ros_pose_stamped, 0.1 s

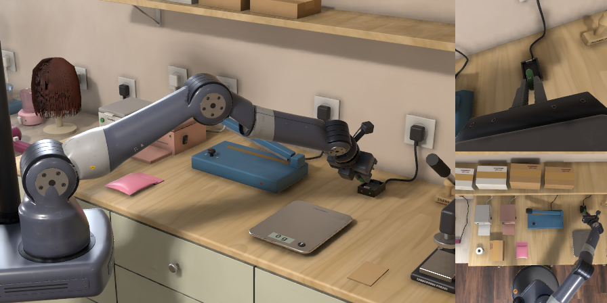R 818 239 62, 50 51 -70, 71 -70 0, 13. Camera 267 -1417 823, 11 92 -37, 99 -12 -1
pose: {position: {x: 0.8177, y: 0.2394, z: 0.0619}, orientation: {x: -0.850, y: -0.358, z: -0.358, w: 0.149}}
gripper: {position: 0.0134}

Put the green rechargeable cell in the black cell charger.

pose: {position: {x: 0.8245, y: 0.2472, z: 0.0536}, orientation: {x: -0.850, y: -0.358, z: -0.357, w: 0.149}}
gripper: {position: 0.0000}
